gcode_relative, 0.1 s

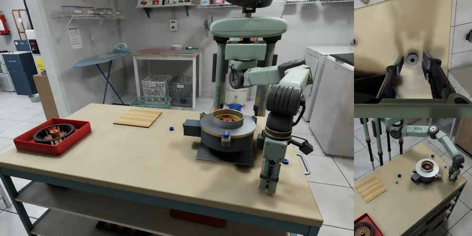R 877 86 27, 0 0 -100, 98 -19 0, 45. Base. Camera 1412 -30 456, -87 -26 -42, -27 96 -3

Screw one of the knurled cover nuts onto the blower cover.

G91 G1 X0.2 Y-0.2 Z-1.6
